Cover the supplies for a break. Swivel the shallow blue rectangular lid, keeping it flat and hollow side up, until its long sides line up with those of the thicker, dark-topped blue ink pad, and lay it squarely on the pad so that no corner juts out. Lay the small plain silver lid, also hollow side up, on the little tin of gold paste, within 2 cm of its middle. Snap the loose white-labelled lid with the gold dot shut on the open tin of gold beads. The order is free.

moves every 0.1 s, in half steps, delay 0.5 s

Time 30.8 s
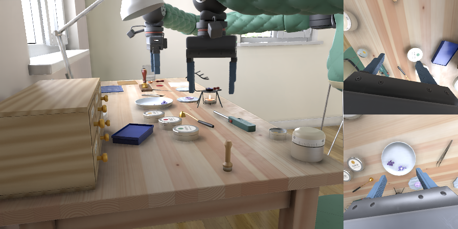C515 R483534519500600500480501598080e543488631 L524535419501600500404501527084e626485345

hold
hold
hold
hold
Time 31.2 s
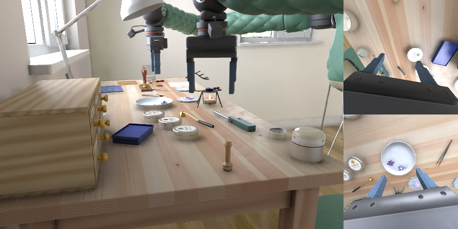C515 R484534519500600500480500598080e543488631 L524535419501600500404501527084e626485345

L503498499
hold
hold
hold
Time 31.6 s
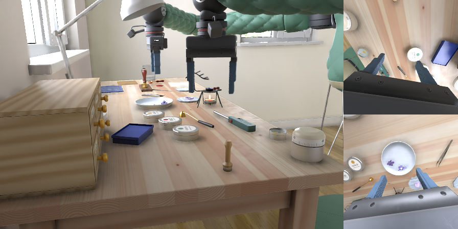C515 R484534519500600500480500598080e543488631 L523535419501600500404501527084e626485345

hold
hold
hold
hold
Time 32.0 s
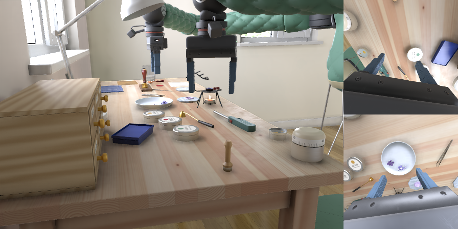C515 R484534519500600500480500598080e543488631 L523535419501600500404501527084e626485345

done
